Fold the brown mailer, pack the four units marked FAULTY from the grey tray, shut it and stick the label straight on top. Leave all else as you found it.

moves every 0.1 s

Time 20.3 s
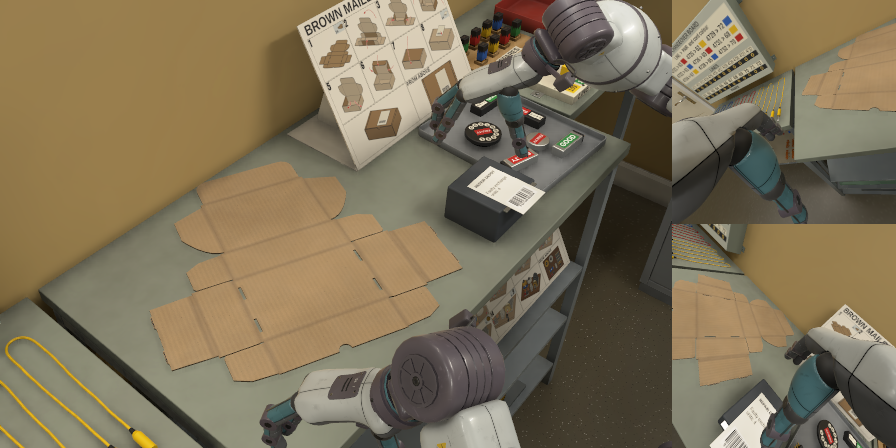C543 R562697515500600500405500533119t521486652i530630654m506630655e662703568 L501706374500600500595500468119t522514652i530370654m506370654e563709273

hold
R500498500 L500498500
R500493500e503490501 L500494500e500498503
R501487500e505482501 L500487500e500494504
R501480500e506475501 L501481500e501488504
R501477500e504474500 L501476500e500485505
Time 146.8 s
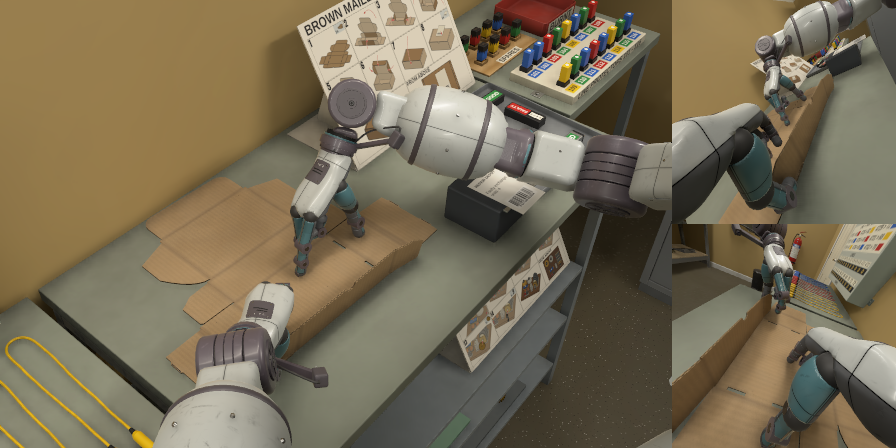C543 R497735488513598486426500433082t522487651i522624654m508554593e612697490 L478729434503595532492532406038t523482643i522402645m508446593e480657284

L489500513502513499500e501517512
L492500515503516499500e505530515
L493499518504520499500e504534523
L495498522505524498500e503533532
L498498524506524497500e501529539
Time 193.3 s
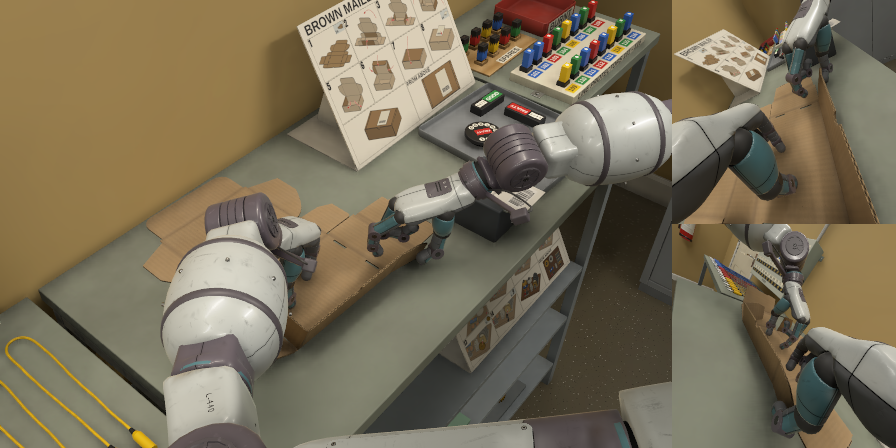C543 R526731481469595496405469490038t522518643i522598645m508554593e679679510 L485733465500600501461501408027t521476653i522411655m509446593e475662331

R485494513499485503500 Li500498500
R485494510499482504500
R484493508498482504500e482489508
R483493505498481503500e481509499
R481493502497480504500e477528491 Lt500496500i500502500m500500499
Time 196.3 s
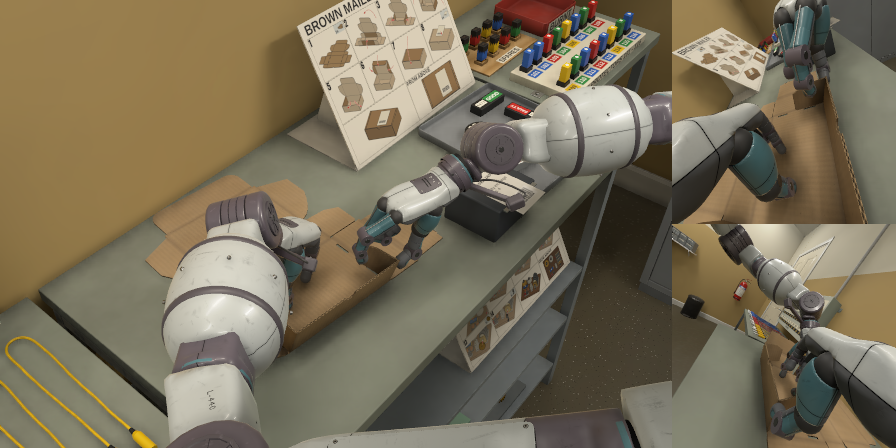C543 R517720467456587478422451461041t522515644i522598645m508554593e670679511 L485733465499600499461499408029t518480653i523415653m509446587e475662332

R484500504 Lt503493500
Rt500505499 Lm500500501
R500503500499498500500 Li499494501m500500502
R509503502500495499500t501507498 Lt503493500
R511503519501491498500 Lm500500502
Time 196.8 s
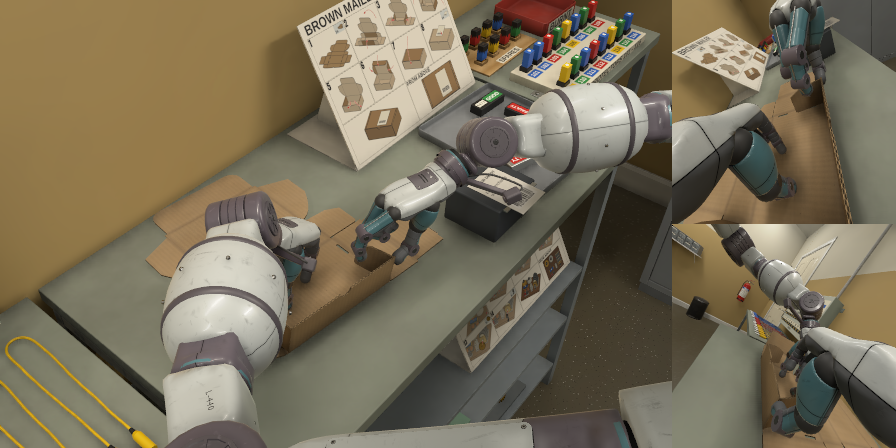C543 R518720468458588476424452457037t522519643i522598645m508554593e670679511 L485733465499600499461499408029t518479653i523415654m509446588e474662332

R507501541502486497500t501504498 Lm500500502
R493503558502485496500t500499500e475503501 Lm500500502
R476506562502487496500t500497501e456502502
R465510563502490496500e443501501
R461511562502491496500e436498499 Lm500500501
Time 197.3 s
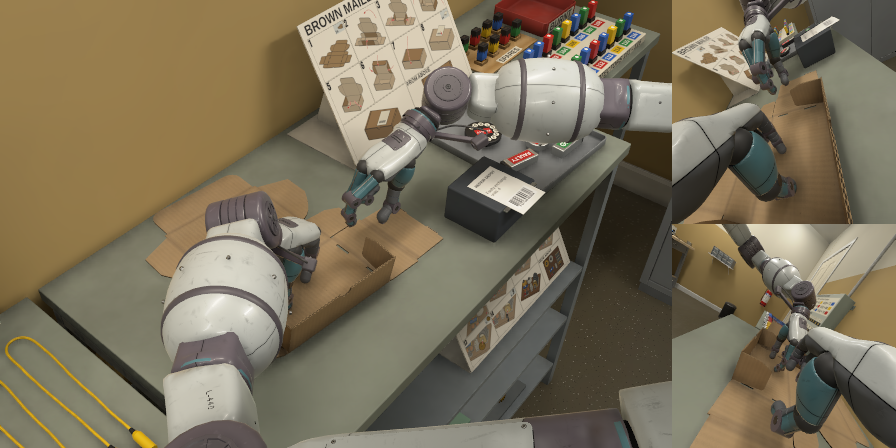C543 R511722495468591472432458440038t523518643i522598645m508554593e656680511 L485733465499600499461499408029t518479654i523415653m509446590e474662332

R462512560503491496500e432493498
R464514557504492495500e429488496
R471521539506494493500
R479527517508497492500
R488528501508499493500
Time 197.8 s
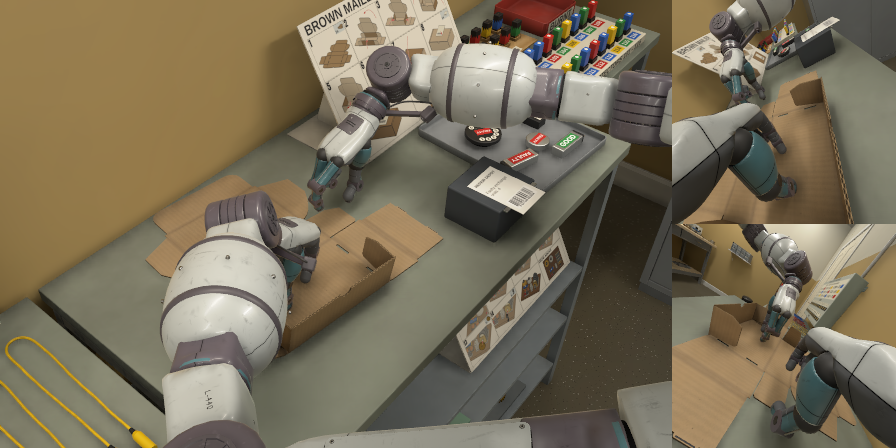C543 R498731513480595477435469431038t523518643i522598645m508554593e627677508 L485733465499600499461499408029t518480654i523415653m509446591e474662332

R494522499
R496513500
R495508497
R492506495
R491506494t499499501
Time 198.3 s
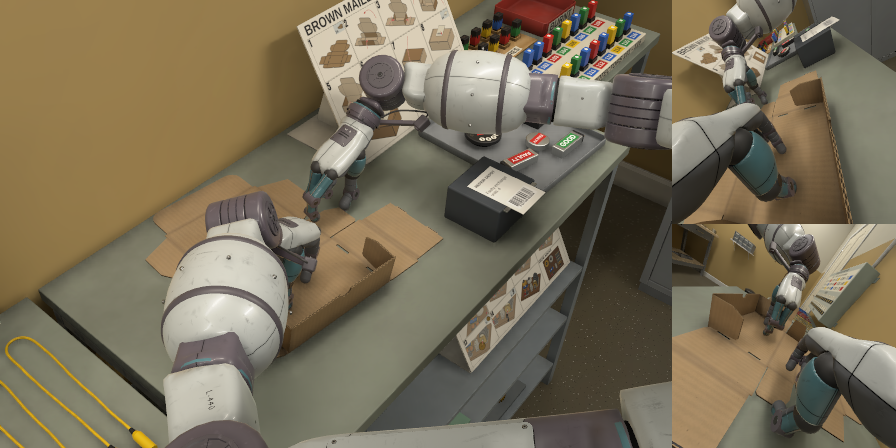C543 R497734512482596480434473430037t523518643i522598645m508554593e624678507 L485733465499600499461499408029t518480654i523415653m509446591e474662332

R493505496
hold
hold
R497506500t499502500 L500514500
R498506501 L500509500
L500506500
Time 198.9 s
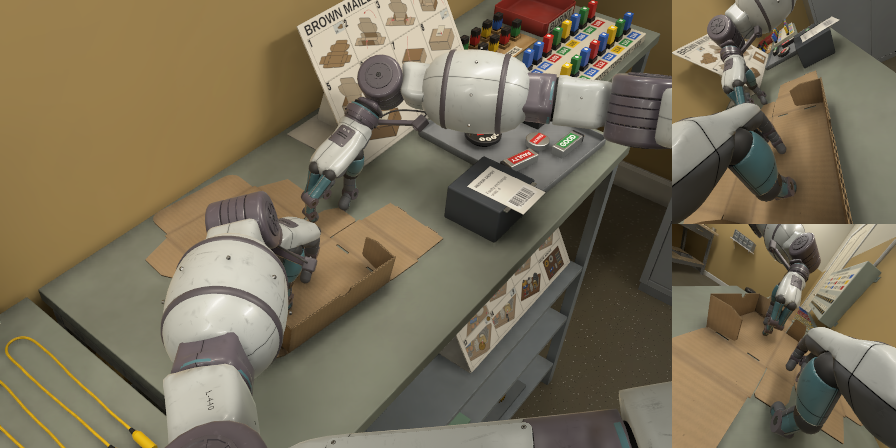C543 R496734512482597481434474430039t523517643i522598645m508554593e624677507 L485733465499600499461499408028t518479654i523415654m509446591e474662332

L500504500
R495505499498498501500t498501500 L500503501501498499500
R493505500498496501500 L500503501501496499500
R489505501499494501500 L499503500500495500500
R488505502499494501500t499500500 L499503500500494500500
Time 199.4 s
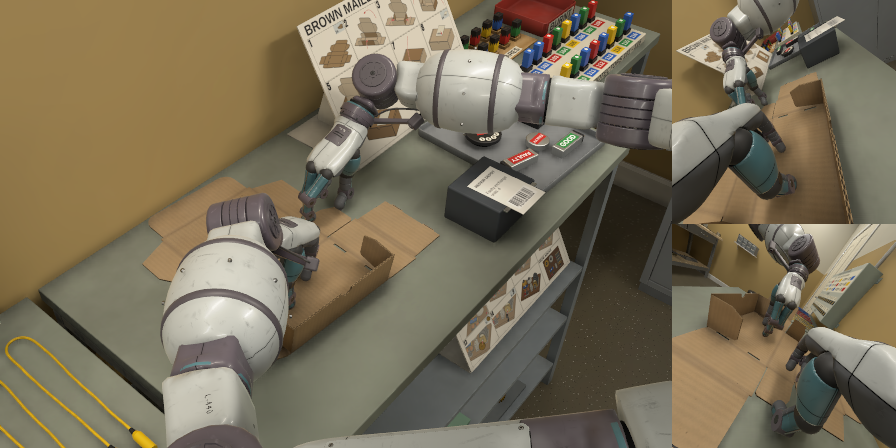C543 R495734512483596480436473428037t522519643i522598645m508554593e620677506 L485733465500600500464500407027t520475654i522410654m509446591e474662331

R488504501499494501500 L500503500500494500500
R491504501499495500500t499499500 L500503500500495500500e499497497
R493504500499496500500t499498501 L500503500500496500500e499497498
R495504500499497500500 L500504500
L500508500
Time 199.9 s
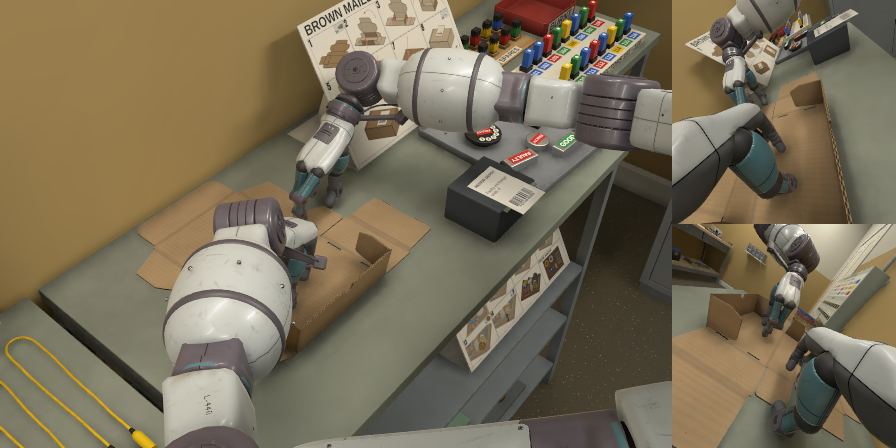C543 R491734513484596478442473423038t523518643i522598645m508554593e611675503 L485733465500600500472500404025t521474654i522411654m509446591e474661330

R500505500 L500512500
R504506501500504500500t498499501 L500516500
R508506502500508500500t498499501e525505508 L500519500t501500500
R508506503e522504507 L500520499
Rt501496501e510503503
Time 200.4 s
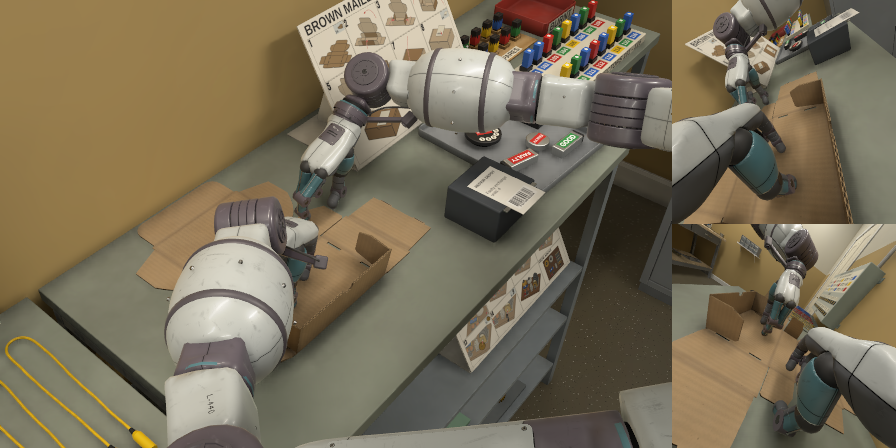C543 R493734513483596480437474427036t520520643i522598645m508554593e617676505 L485733465499600500472500404026t520476653i522412654m509446591e474661330

Rt502496500 L499520498500500499500
L499520498
Lt501498500
R499506500t503496501 Lt501498500
R500506498 Li500499501m500500499
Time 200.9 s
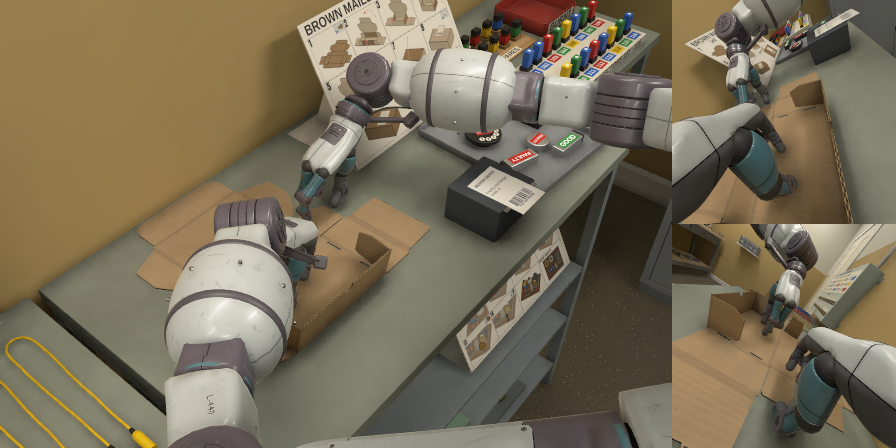C543 R493735513482596480437473427037t520519643i522598645m508554593e617676505 L485733465500600500472500404026t520476653i522412654m509446591e474661330

R500506495t504495501 Lt501497500
R498506494 Li500500501m500500498
R496507493t505496501 Li500499500
R494507494498500500500
R494507495t504499501 Lt501498500i500498500
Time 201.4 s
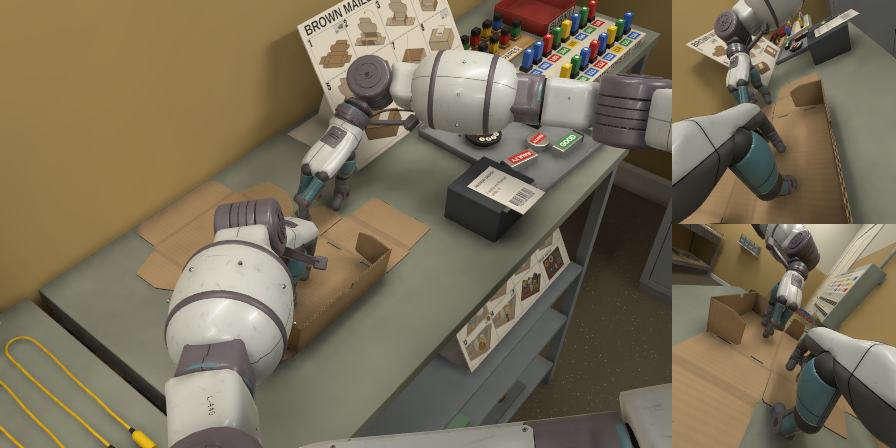C543 R493734510483597480437474427040t522516643i522598645m508554593e618677506 L485733465500600500472500404026t520476653i522412654m509446589e474661330

Lt501498500i500499501m500500501
R497508498t502500501 Lt501496500i500501501m500499500
Lt501494500i500502501m500499498
Rt501501501 Lt501494500i500501500m500500497
Lt501496500i500499500m500500497
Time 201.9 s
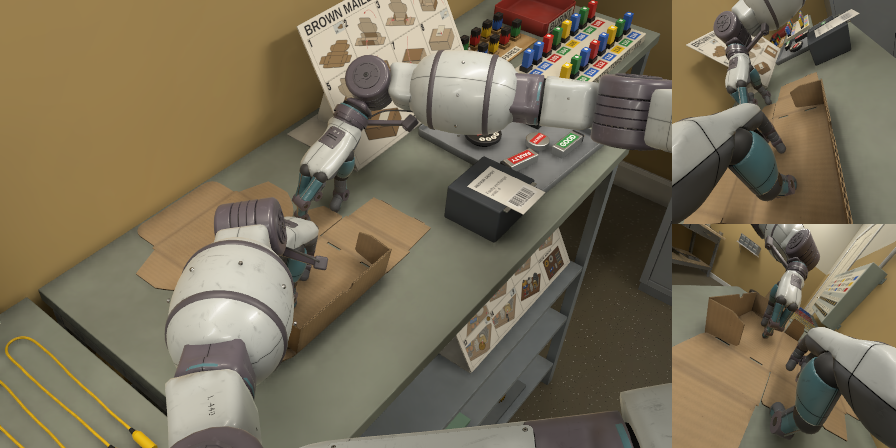C543 R492734510483597481437474427040t523516644i522598645m508554593e618677505 L485733465500600501472500404027t520476653i522413654m509445588e474662330

R496508497t501501500 Lm500500499
Rt501501500 Lt501497500i500499500m500500501
R496508496 Lm500500502
Rt501502500 Lm500500502
Rt501503499 Lt501496500i500500501
Rt501503499 Lt501495500i500501501m500500499
Lm500500498
Rt500503499 Lm500500498
Rt500504499 Lt501496500i500499500
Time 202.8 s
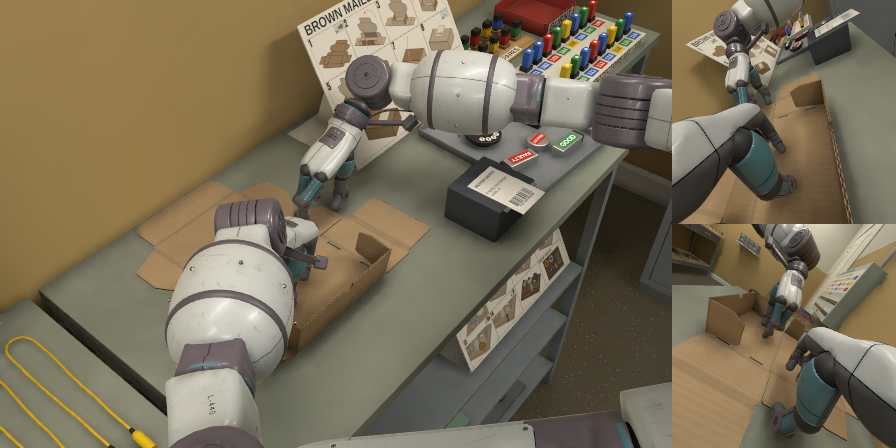C543 R493734510483597481437474427040t523516644i522598645m508554593e618676506 L485733465500600500472500404027t520476653i522413654m509446587e474661330

R496504497495500503500 Lt501497500m500500501
R496496498492500506500 Li500498500m500500502
R497490499488499509500
R497485499485499512500t501505498e504511495 Lm500500502
R497485498485500513500t500506498 Lt501495500i500500501m500500501
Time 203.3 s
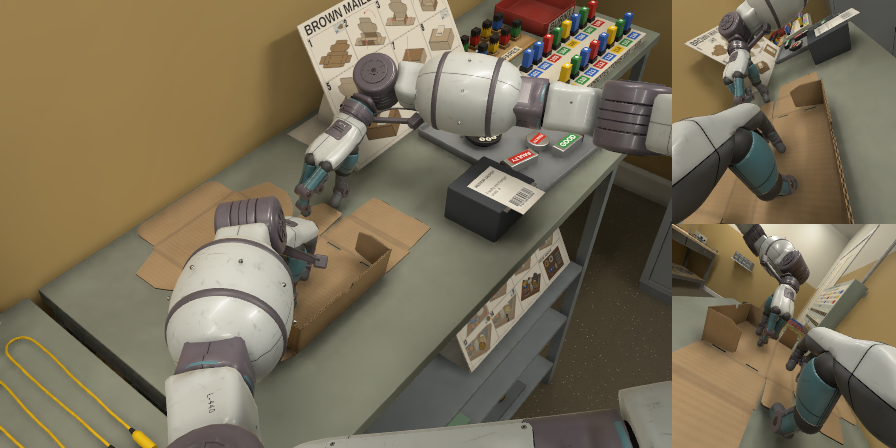C543 R493730510474592469440460431041t523515644i522598645m508554593e620680505 L485733465499600500472500404027t521476653i522413654m509446588e474661330

R495487497487500512500t500507497 Lm500500499
R493488494488499510500t500507497 Lt501494500i500501501m500500498
R490488491489499508500t500507497 Lt501495500i500499501m500500498
R487490487490499507500 L500520498
R486489486492500507500t500501500 Lt501496499i500498500
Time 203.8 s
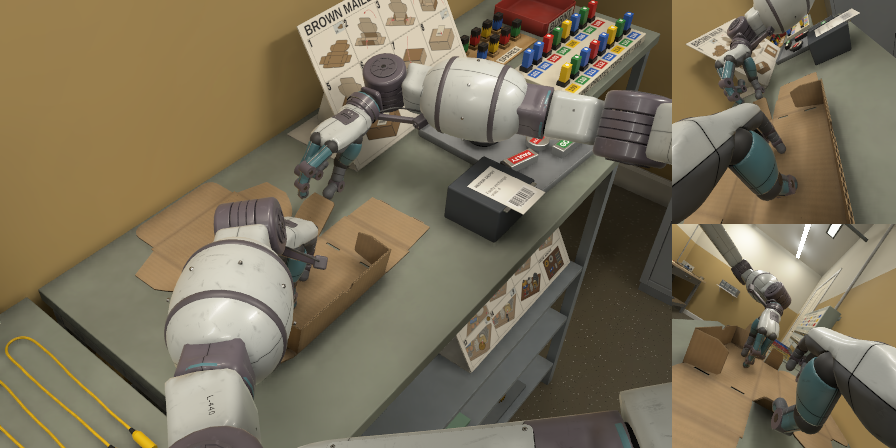C543 R491721508461580455447440440033t523523641i522598645m508554593e620684503 L485733465500600500472500404027t521477653i522413654m509446587e474661330

R484492484493500506500 Lt501497500i500498500m500500501
R483494483494500505500t500497502 Li500498500m500500502
R480497482495503503500t500497502e495507494 Lm500500503
R477503480498508501500t500497502e506510496 Lt501496500i500499501m500500501
R476510480501513499500e514513497 Lt501495500i500500501m500500499
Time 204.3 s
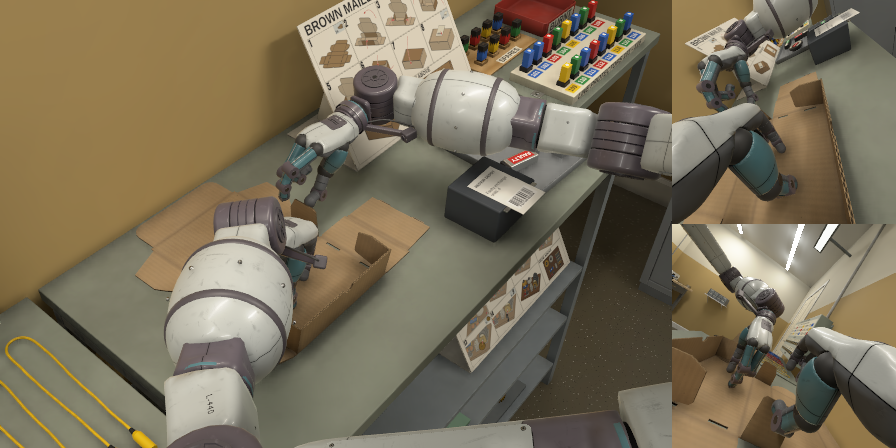C543 R482717499454574451449433447037t523519643i522598645m508554593e619687500 L485733465500600500472500404027t521477653i522413654m509446589e474661330

R476515480502517497500t500499501e518515497 Lm500500498
R477519482503518495500e516510499 Lm500500498
R479523484505517493500t499499500e511502502 Lt501496500i500498501
R482525488506514491500e506495505 Lm500500501
R486522493506511491500e501489507
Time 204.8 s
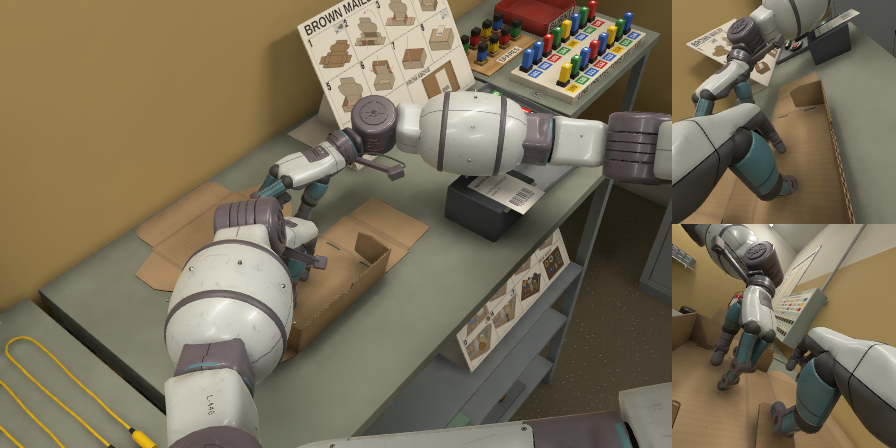C543 R472725490451582470430442458039t522517644i522598645m508554593e624690500 L485733465500600500472500404027t521477653i522413654m509446587e474661330

R491518497504507493500e500490506 Lt500497500m500500502
R496509501502504497500 Li500497500m500500502
hold
R499504502t501500500 Lm500500502
R501499504499498501500
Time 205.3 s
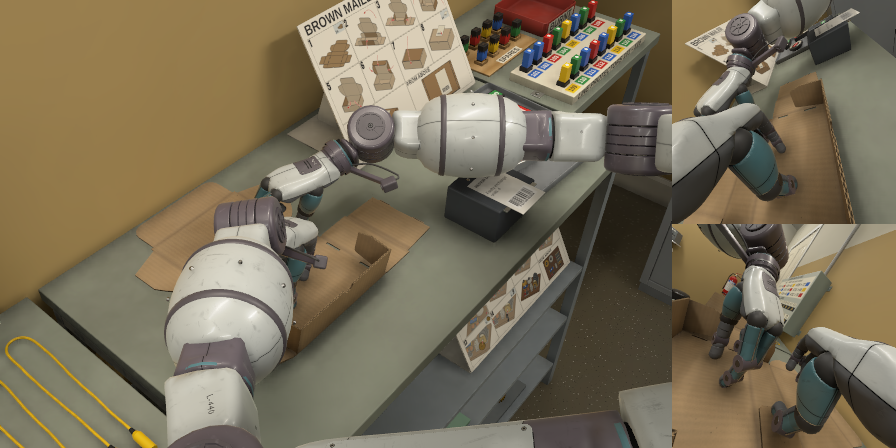C543 R471729489454586476424448461038t522518643i522598645m508554593e624687502 L485733465500600500472500404027t521477653i522413654m509446590e474661330

R506492508497494505500 Lt501496500i500499501
R515483516495489508500 Lt501495500i500500501m500500498
R525478526493484510500 Lm500500497
R535479533495480506500e498493504 Lm500500497
R543491533500477499500e496480511 Lt501496500i500498501
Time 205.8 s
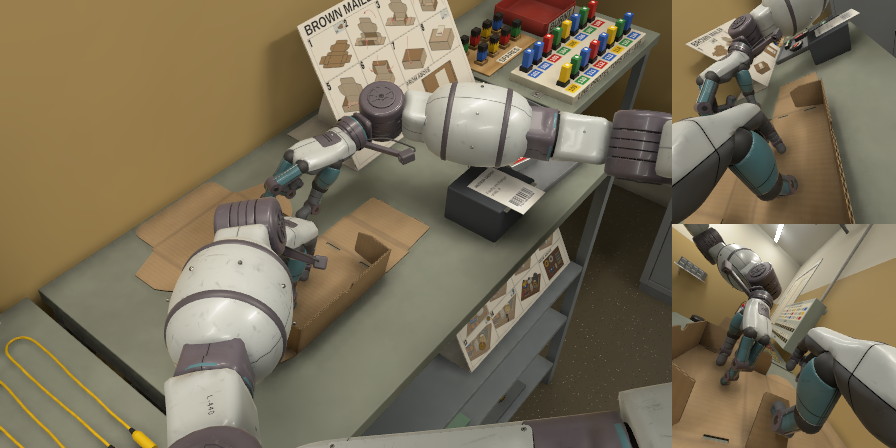C543 R480720497451578461439438451038t522518643i522598645m508554593e625690501 L485733465500600500472500404027t521477653i522413654m509446588e474661330

R550499529505481494500e507476517
R556506523508488491500e529481519 Lm500500501
R560509518510495489500e548484520 Lt500497500m500500502
R562509516510498489500e555484519 Li499497500
R559512514510499489500e553484515 Lm499500502
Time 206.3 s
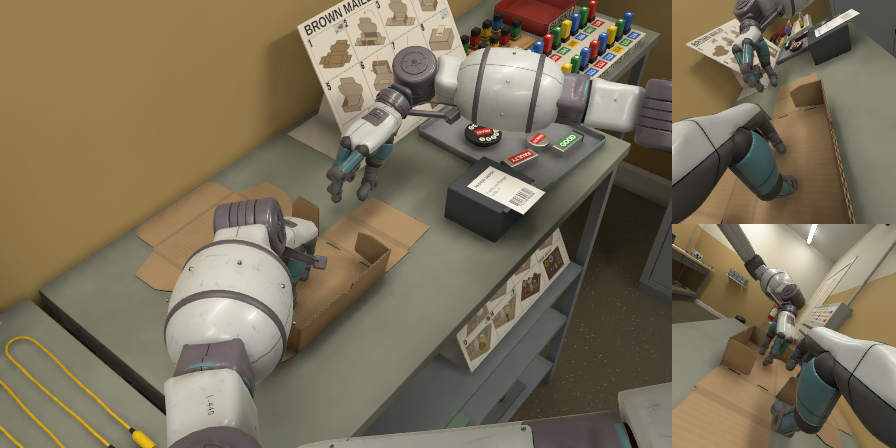C543 R509722508469588465442453433038t522518643i522598645m508554593e641681510 L485733465500600500472500404027t521477653i522413654m509446589e474661330

R554516512510499489500e547484511
R539523507509499490500e532489507
R518528502507500492500e512496502
R501530498504500495500e497503499 Lt501496500i500498501
R494523498502500497500 Lm500500499
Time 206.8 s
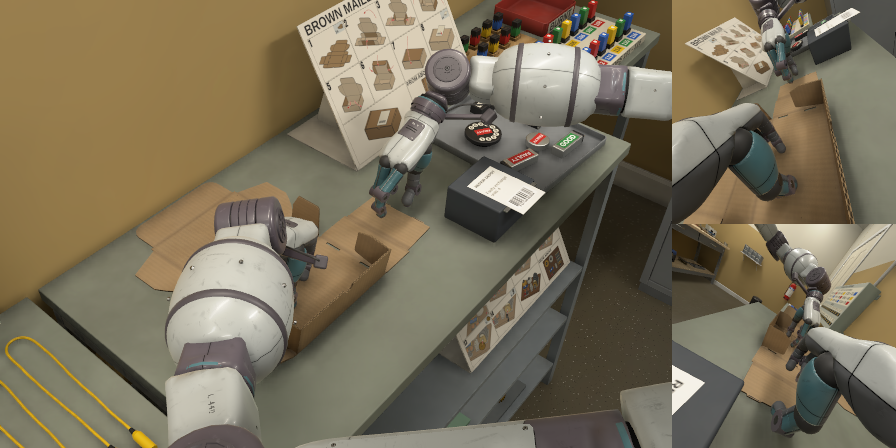C543 R526732510481596478437471428038t522518643i522598645m508554593e654677513 L485733465499600500472500404027t521477653i522413654m508446590e474661330

R495517498 Li500499501
R494508497
R493507495 Li500498501
R492506494
R493506495 Lt501497500
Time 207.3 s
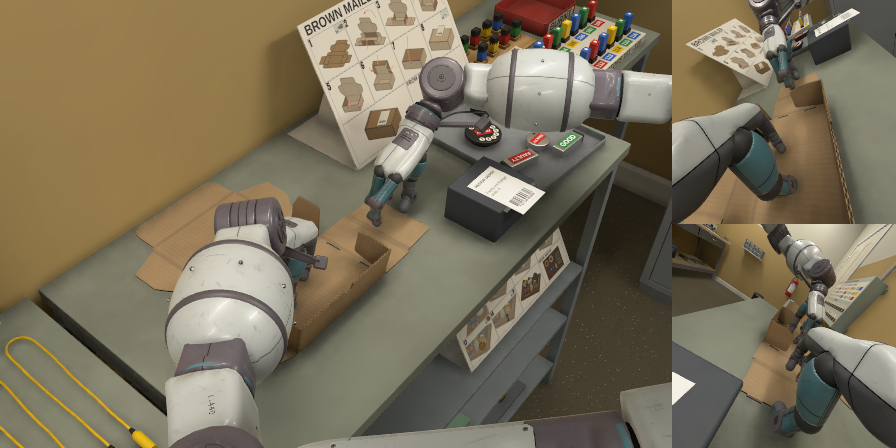C543 R524734509483596480436474428038t522517643i522598645m508554593e653677512 L485733465500600500472500404027t521477653i522413654m508446589e474661330

R494507496 Lm500500501
Li500497501
R495508497498499501500
Rt500502500 Lm500499501
hold
R495507497497499502500t499503499 Lm500500501
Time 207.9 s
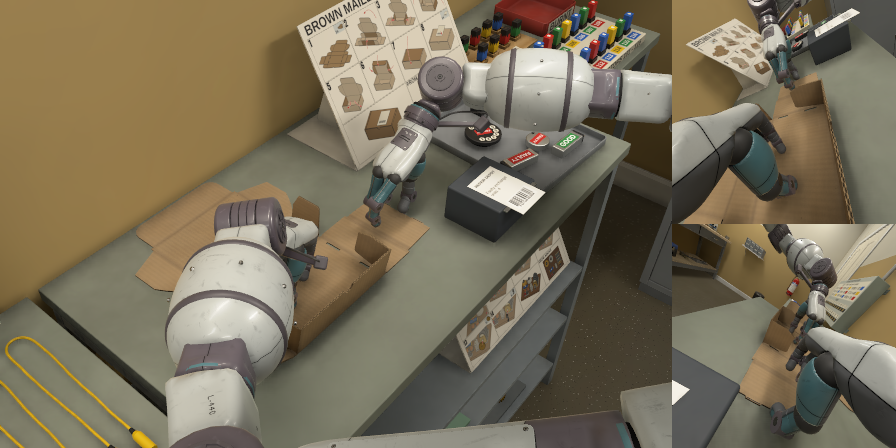C543 R524734509483597481436474427040t523516644i522598645m508554593e652677512 L485733465499600500472500404027t521477653i522413654m508446590e474661330

R496502499492499505500 Lm500500501
R497496501487499510500t499504499
R498492503484499513500t499505499
R499491503484499514500t499506498
R498490502485500513500t498507498
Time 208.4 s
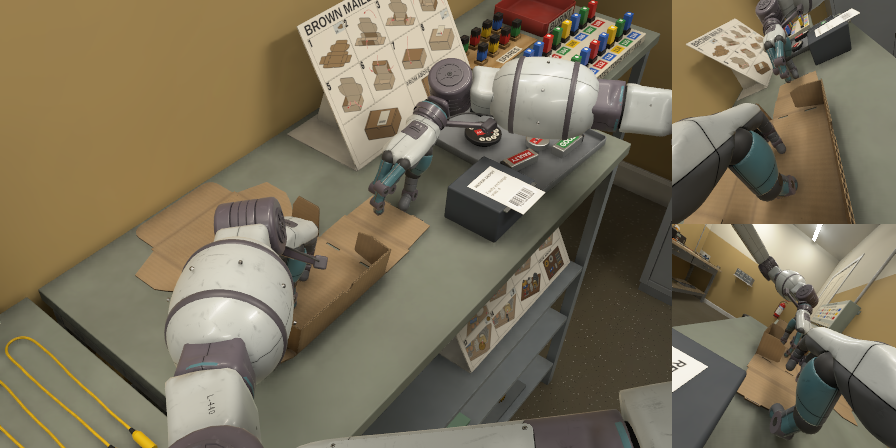C543 R525730510468587463443451434042t523514645i522598645m508554593e654683510 L485733465500600500472500404027t521477653i522414654m508446591e474661330

R497489500486500512500t498508497e501514492 Lm500500501
R494487497489500510500
R491486494491499507500t498509497
R488486490493499505500
R485487487495499504500
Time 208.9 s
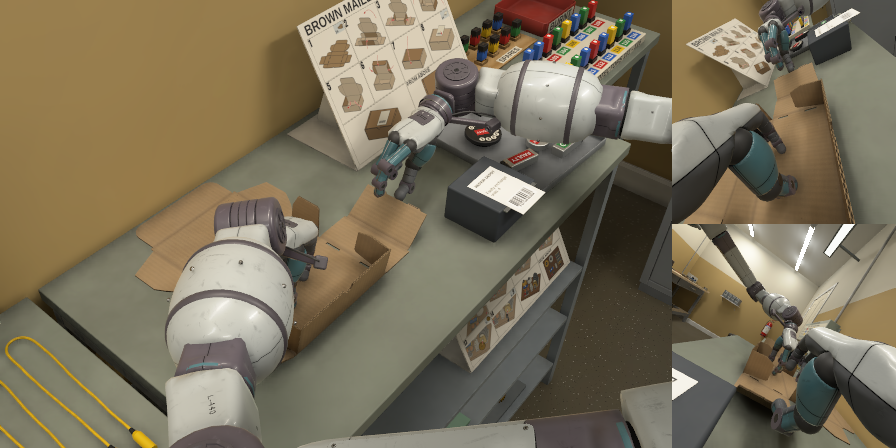C543 R523721508459577451449436442034t523521642i522598645m508554593e655687508 L485733465500600500472500404027t521477653i522414654m508446592e474661330

R484488485496499503500t498503499
R482490483497499503500t498501500
R480492481497500503500t498499501e492504498
R480493481497500502500t499498501
R485498487t500498501
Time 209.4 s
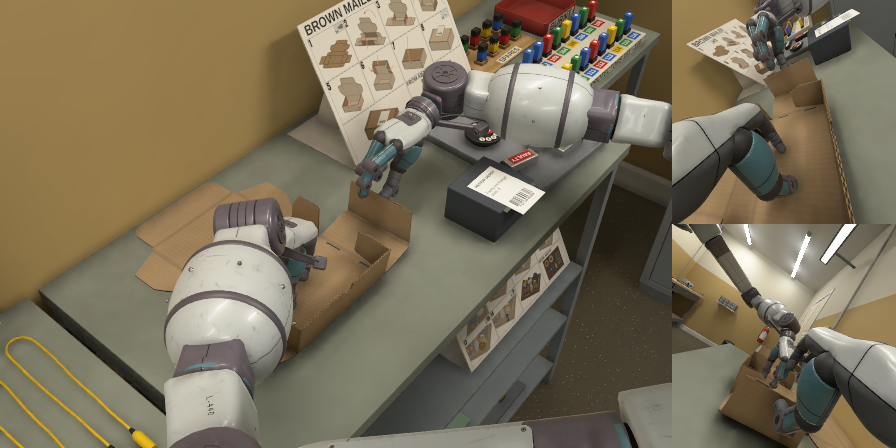C543 R515715499457574448452433444036t521520642i522598645m508554593e652688507 L485733465500600500472500404027t521477653i522413654m508446592e474661330

R491504494500500499500t501498501
R497514501504500497500
R501520504506500495500t501499501
R502526505507500494500
R502528505507500494500t501500501
